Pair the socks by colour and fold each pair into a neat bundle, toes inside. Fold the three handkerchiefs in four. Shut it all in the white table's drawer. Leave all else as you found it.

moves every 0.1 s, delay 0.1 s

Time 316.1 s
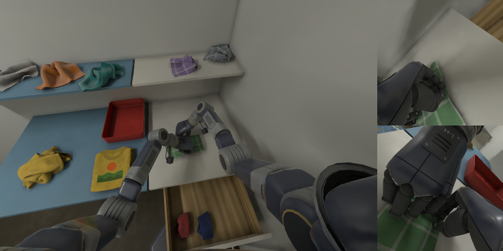C552 R492678365497600500403497478005t515534625i521554626m504554626r487550622l472555610e538613302 L497679343502600510403504477000t515454620i519441624m504442624r487444622l472442610e444628262 E490552

R500505496i500493498m500494499l500494500 Lt505473485i502522491m500509496
Rm500495500 L498504499r500501500
Rt501512497m500499499 Ll500501500
Rt503528490i499488495m500495497 Lt506472484i504523491m501510496r500502500
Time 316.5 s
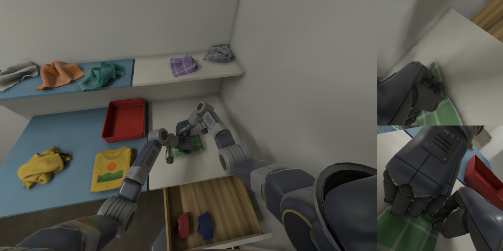C552 R491678365497600500403497477002t515533625i521549625m504549626r487547621l472549610e538613302 L497678343502600510403504478000t514454620i516441625m504443624r487445622l472444610e444628262 E490552

Rt505541480i498480490m501491494
R500505496t506544476i497478488m501489494 Ll500501500
Rt505544476m501488493 Lt505471483i501524490r500501500
Ri497477488 Ll500501500
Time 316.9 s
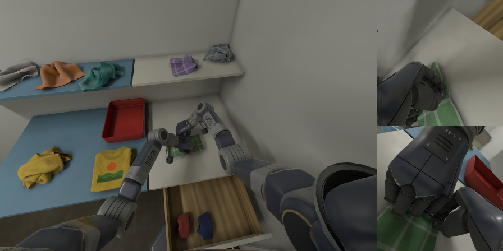C552 R491678365497600500403497478000t516535625i521550625m505551625r487547621l472549610e538613302 L497678343502599510403504477000t516454621i519441625m504443624r487447622l472445610e444627262 E490552

Lm500510496r500501500
Li499524489m500511495l500501500
L499505496r500501500
Lt504470482r500501500
R500504496 L499505496i497524489l501501500
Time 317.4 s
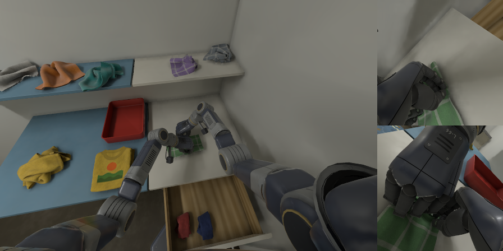C552 R491678365497600500403497478000t516536625i522551626m503550625r487547621l472549610e538613302 L497678343502599510403504477000t518454621i522441626m503444624r487448622l472446610e444628262 E490552

hold
Lr500501500
hold
R500505497 L499504496
hold
L499505496
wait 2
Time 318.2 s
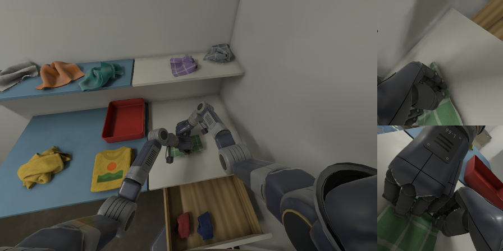C552 R491678364497600500403497477000t516536625i522551626m503550625r487547621l472549610e538613302 L496678343502599510403504477000t518454621i523441626m503445624r487448622l473447610e444628262 E490552

R500501497 L499501496
R500497496 L499497496499500501500
R500492497500500499500 L499492497499500501500
R500487498500500498500m502488494 L500488497i496525489m501510496
R499485498 L500485497500500501500
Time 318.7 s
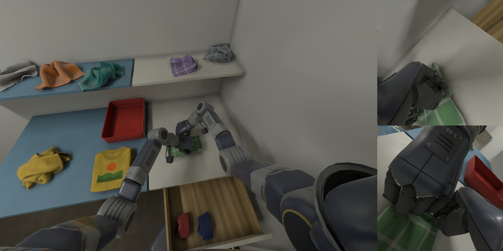C552 R492676363498600500403498477000t516537625i522551626m503550625r487547621l472549610e539614300 L496676342501600509403503477000t518454621i523441626m503445624r487449622l473447610e444628261 E490552

R499485498501500498500 L500485497t503470482l500501500
R499485499i496474487 L500486497499500501500i497526488m502510495r500502499
R499486499500500498500 L499487497
R499488499 L499488498t503469481
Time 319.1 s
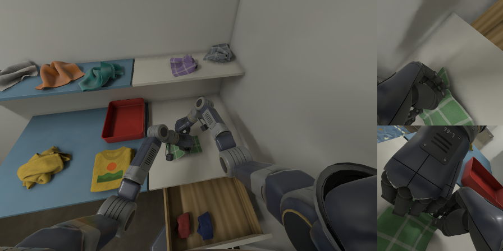C552 R492671363500600500403500477000t516537625i522552626m502548624r487547621l472549610e539614300 L497671342500600509403502477000t517454621i522441626m503446625r487449622l473447610e444627262 E490552

R499491499t505543476 L499491497l500501500
R500495499
hold
hold
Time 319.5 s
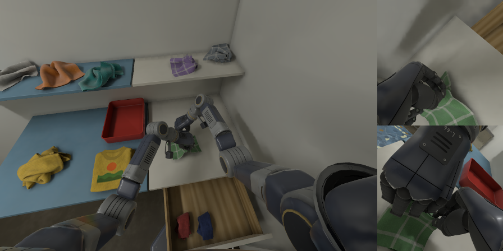C552 R492666363502600500403501477000t517537625i522551626m502547624r487547621l472549610e539614300 L497666342499600508403501477000t517453621i521441626m504445625r487449622l473449610e444627263 E490552

hold
R499495500 L500496498
R499490500501500499500 L500491498
R500485499 L500486497
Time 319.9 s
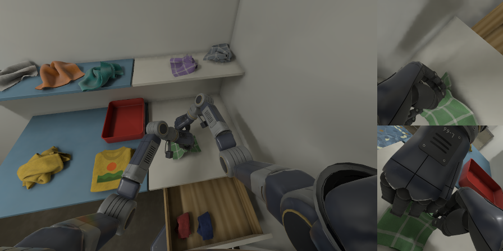C552 R492666363502600500403501477000t517537625i522551626m502547624r487547621l472549610e539614300 L497665342499600508403501477000t517453621i521441626m504445625r487449622l473449610e444627263 E490552

R501482498 L501483497500501499500
R502481498500500499500 L502482497
R502482498 L502482497501500499500
R503483496501501498500 L502483496501500498500
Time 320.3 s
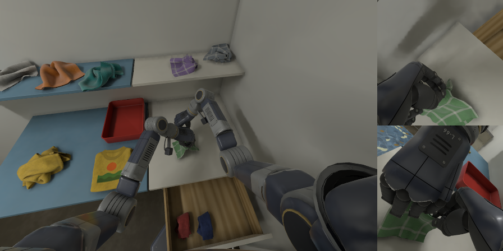C552 R492657363503600500403503477000t517537625i522551626m502547624r487547621l472549610e539614300 L498657341500600508402502478000t517453621i521441626m504445625r487449622l473449610e444626264 E490552

R504483494 L503484494
R505484492501501498500 L505484492500501498500
R507485490500501498500 L507485489501501497500
R508487487500500498500 L507487487
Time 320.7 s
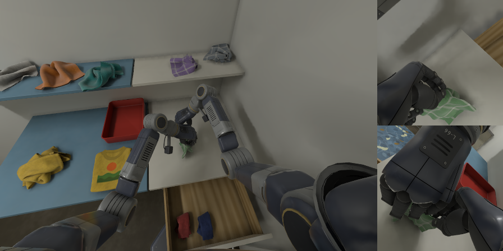C552 R495650360506600502402506479000t517537625i522551626m502547624r487547621l472549610e540616299 L500650339503600509402505479000t517453621i521441626m504445625r487450621l473449610e444626265 E490552

R509488486500500498500 L507489486500501498500
R508491488500501498500 L507491487
R505494491 L505494490500500499500
R502497495500500499500 L502497494
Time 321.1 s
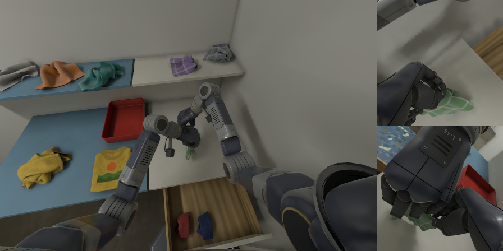C552 R498646356508600502402508480000t517537625i522551626m502547624r487547621l472549610e542618296 L503646334506599510402508480000t517453621i521441626m504445625r487450621l473449610e445627263 E490552

L500499497
hold
hold
hold
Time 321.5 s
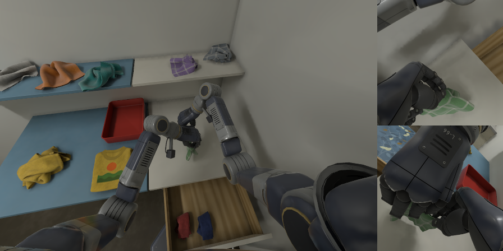C552 R499645355509600502403509480000t517537625i522551626m502547624r487547621l472549610e542618295 L504645333506599510402508479000t517453621i521441626m504445625r487450621l473449610e445627262 E490552

hold
hold
hold
hold
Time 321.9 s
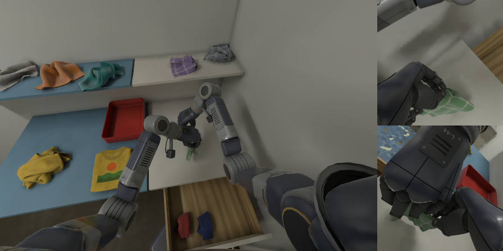C552 R499645355509600502403509480000t517537625i522551626m502547624r487547621l472549610e542618295 L504645333506599510402508479000t517453621i521441626m504445625r487450621l473449610e445627262 E490552

hold
hold
B496500500
B485500500
B470500500
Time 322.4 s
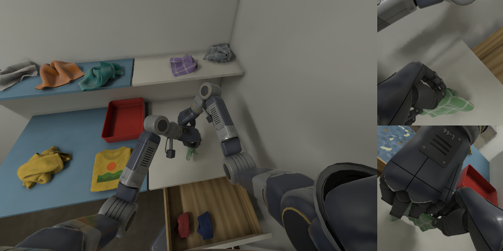C552 R499646354509600501403509479000t517537625i522551626m502547624r487547621l472549610e542618295 L504646333506599509402508479000t517453621i521441626m504445625r487450621l473449610e445627261 E490552

B456500499
B448500499
B446500499
B449500500
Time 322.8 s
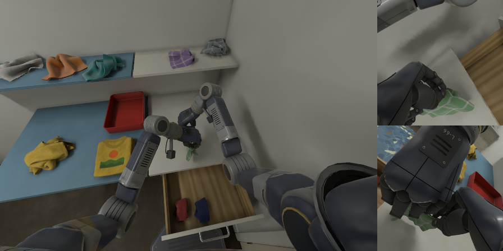C552 R499646350509600502403509479000t517537625i522551626m502547624r487547621l472549610e541620294 L504646329506599510403508479000t517453621i521441626m504445625r487450621l473449610e444629260 E490552

R498502503 B458500500
B472500500
B488500500
hold
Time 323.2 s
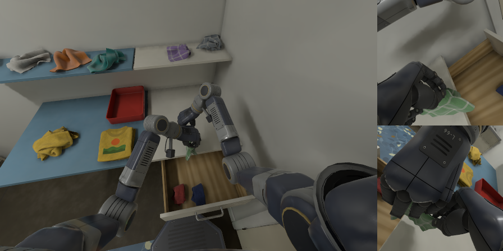C552 R499643355508600502403509479000t517537625i522551626m502547624r487547621l472549610e541617298 L503644334506599510403508479000t517453621i521441626m504445625r487450621l473449610e444626264 E490552

hold
hold
hold
hold
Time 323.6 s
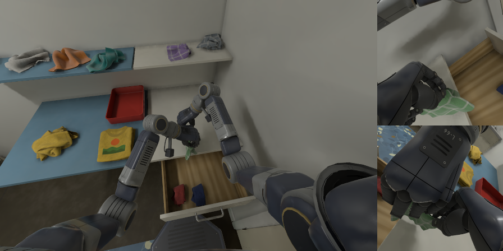C553 R499647353509600501403509480000t517537625i522551626m502547624r487547621l472549610e542620293 L504647331506599509402508479000t517453621i521441626m504445625r487450621l473449610e445629260 E490552

hold
hold
hold
hold
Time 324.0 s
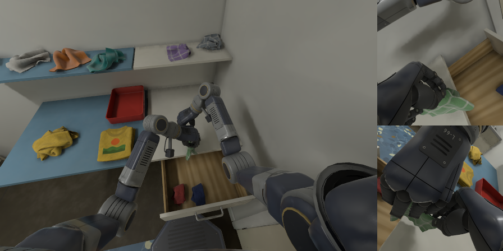C553 R499647353509600502403509480000t517537625i522551626m502547624r487547621l472549610e542620294 L504647332506599510402508479000t517453621i521441626m504445625r487450621l473449610e445629260 E490552

hold
hold
hold
hold
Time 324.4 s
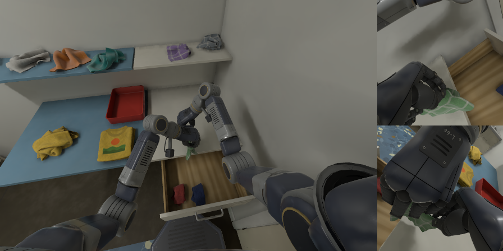C553 R499647353509600502403509480000t517537625i522551626m502547624r487547621l472549610e542620294 L504647332506599510402508479000t517453621i521441626m504445625r487450621l473449610e445629261 E490552

hold
hold
hold
hold
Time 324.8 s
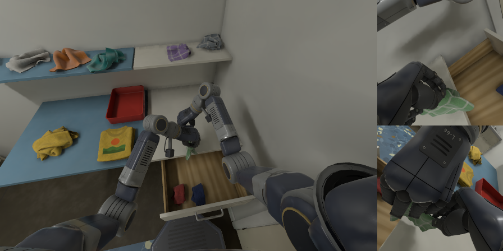C553 R499647353509600502403509480000t517537625i522551626m502547624r487547621l472549610e542620294 L504647332506599510402508479000t517453621i521441626m504445625r487450621l473449610e445629260 E490552

hold
hold
hold
hold
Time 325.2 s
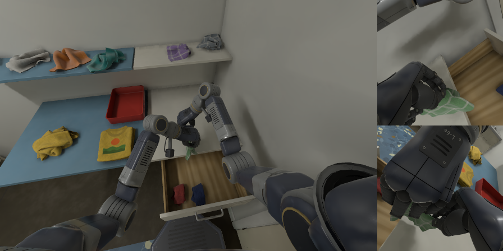C553 R499647353509600502403509480000t517537625i522551626m502547624r487547621l472549610e542620294 L504647332506599510402508479000t517453621i521441626m504445625r487450621l473449610e445629260 E490552

R500500498 L500500498
R504500494 L503500494
R508500488 L507500488
R512500483 L512500483500501500500
R516501480500501500500 L515501480
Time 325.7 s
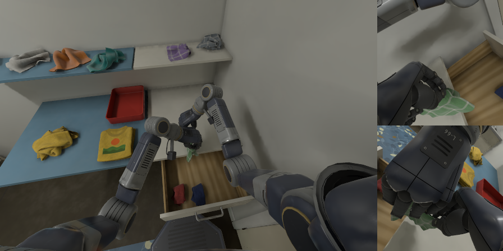C553 R501647351509600502403509480000t517537625i522551626m502547624r487547621l472549610e543621292 L506647329506599509402508479000t517453621i521441626m504445625r487450621l473449610e445630259 E490552

R518501479 L517501478501502500500
R519501478 L518501477
R519501479501500500500 L519501478500501499500
R520502480501501500500 L519501480500501499500
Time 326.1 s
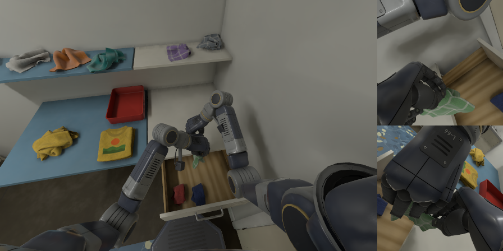C553 R510647341508600502402509481000t517537625i522551626m502547624r487547621l472549610e546627284 L515647319506599510402508482000t517453621i521441626m504445625r487450621l473449610e446631255 E490552

R519502482 L518502481500502500500
R519502484 L518502484
R518502487 L518502487500501499500
R518503489500501500500 L518502488500502499500
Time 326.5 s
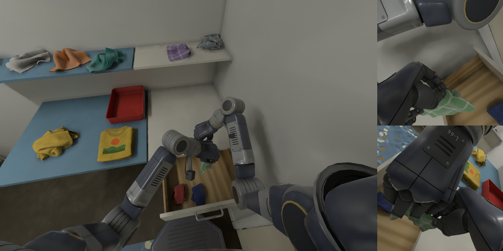C553 R519648333508600503402509482000t517537625i522551626m502547624r487547621l472549610e549630276 L523648312507599510402508484000t517453621i521441626m504445625r487450621l473449610e448632253 E490552

R518503492 L517503491
R517503494501500499500 L516504494501501499500
R517506496501500497500 L517506496501501498500
R517510497501500496500 L517509496500502498500
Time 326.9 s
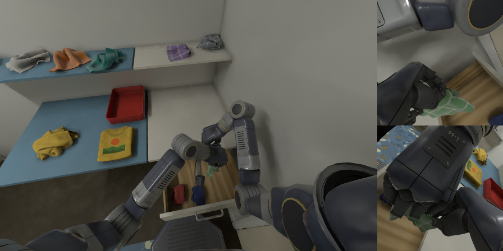C553 R528649331509600504402509483000t517537625i522551626m502547624r487547621l472549610e551632271 L531650309508599510401509486000t517453621i521441626m504445625r487450621l473449610e449632254 E490552

R518514497501500496500 L517514497500502498500
R518518498502500497500 L518518498500501498500
R517520498502500497500 L518520498500501497500
R517522498501500496500 L517522498500501497500
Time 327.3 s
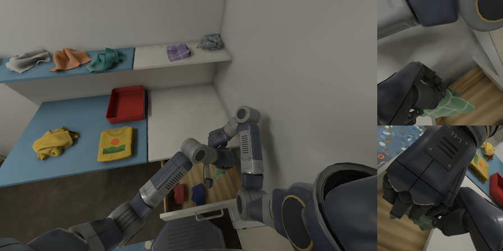C553 R536656330514599506403514483000t517537625i522551626m502547624r487547621l472549610e552633268 L540656308511599509401512488000t517453621i521441626m504445625r487450621l473449610e451631255 E490552

R517524499501499496500 L516524499500501498500
R516524500502499497500 L516524500500501498500
R515524500502500497500 L515524500500501497500
R514523500502500497500 L513524500500501497500
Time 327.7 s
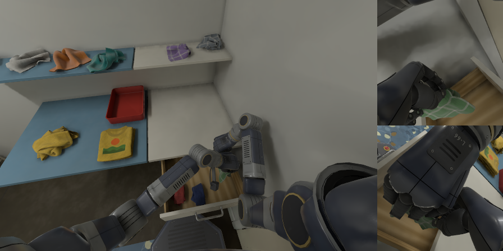C553 R543665330518598508403519482000t517537625i522551626m502547624r487547621l472549610e552634263 L547665309514599509402515490000t517453621i521441626m504445625r487450621l473449610e453630257 E490552

R512523500501500497500 L512523500501501498500
R511522501501500498500 L511522501501501499500
R510522502502500498500 L510522501500501499500
R510523501 L510522501
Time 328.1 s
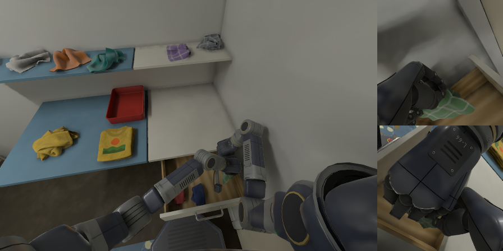C553 R550677331522597509404523483000t517537625i522551626m502547624r487547621l472549610e552634261 L554677309517598508402517492000t517453621i521441626m504445625r487450621l473449610e456629259 E490552

R509522500501500499500 L508522500501501499500
R507520500501500499500 L507520500
R505516500501500499500 L505516500500500499500
R503512500501500499500 L503512500500500499500
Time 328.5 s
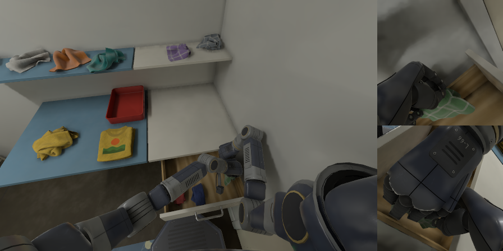C553 R554685331523597511405525483000t517537625i522551626m502547624r487547621l472549610e552634260 L557685310517598509402518493000t517453621i521441626m504445625r487450621l473449610e460627261 E490552

R501507500 L501507499
hold
hold
hold
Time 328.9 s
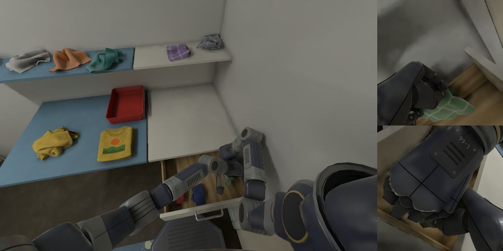C553 R555689332524596511405525483000t517537625i522551626m502547624r487547621l472549610e552634260 L559689310518598509402519493000t517453621i521441626m504445625r487450621l473449610e462626262 E490552

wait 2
R499500500
hold
R499500500
hold
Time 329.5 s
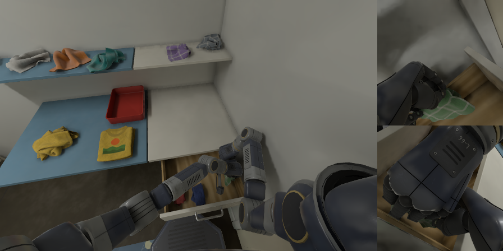C553 R555689332524596511405525483000t517537625i522551626m502547624r487547621l472549610e552634260 L559689310518598509402519493000t517453621i521441626m504445625r487450621l473449610e462627262 E490552

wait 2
R499504499 L499504498
R498508499501499500500 L498508498500501500500
R496512499 L496511498
R495514499501500500500 L495513499500501501500
